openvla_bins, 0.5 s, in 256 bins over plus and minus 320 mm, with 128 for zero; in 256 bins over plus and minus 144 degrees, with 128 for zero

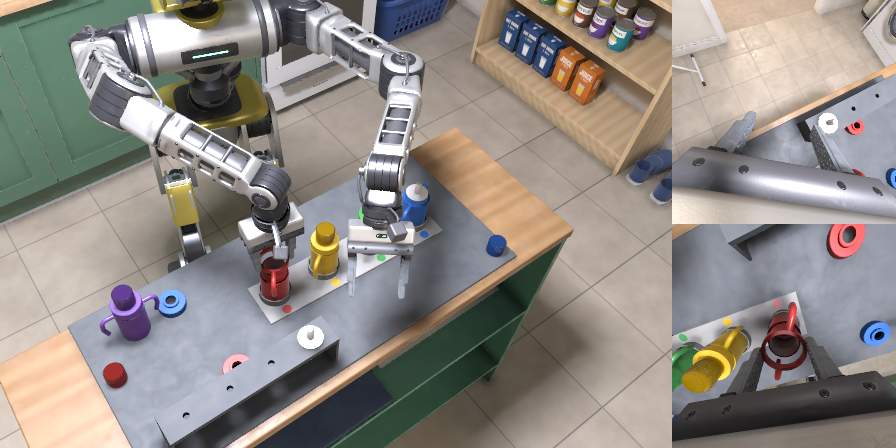R -121 66 1271, -4 61 79, -88 35 -32, 59. L 71 115 1148, -5 96 29, -100 -5 -1, 76. Base. Camera 1185, 4 -61 -79

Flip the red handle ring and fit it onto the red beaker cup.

128 128 128 128 128 128 113 128 130 131 128 128 128 177 128 128 128
